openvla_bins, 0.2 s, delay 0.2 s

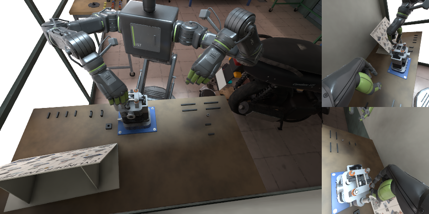R -155 -26 578, -5 56 83, 78 54 -31, 8, tips 16 31 124, 16 62 126, 7 45 69, -10 41 62, -21 41 56. L 112 -106 561, -25 41 87, 56 -68 48, 11, tips 15 -28 125, 15 -65 126, 7 -43 74, -10 -40 66, -22 -39 59. Base. Camera 1498, 3 -55 -83

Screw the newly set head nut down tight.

128 128 128 128 128 128 0 126 132 128 130 124 128 128 128 128 128 128 128 128 128 128 128 128 128 128 128 128 28 128 128 128 128 128 128 128 128 128 128 128 128 128 128 128 128 128 128
